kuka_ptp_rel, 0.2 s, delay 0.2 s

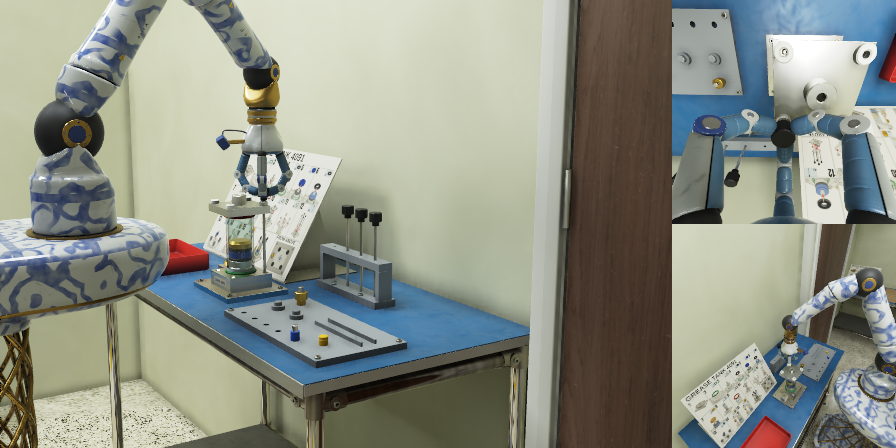R joints 2 26 21 109 -13 48 -35, 475 114 192, -1 -1 -100, 48 88 -1, 19, tips 0 -18 131, 14 8 132, -15 9 132. Torso joints 582. Base. Camera -328 -1491 472, 51 84 -19, 85 -52 0

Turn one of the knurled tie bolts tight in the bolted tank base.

PTP_REL {A1 -4.79, A2 -0.32, A3 -5.72, A4 -0.13, A5 3.08, A6 -0.14, A7 22.42}
GRIP(3.9)
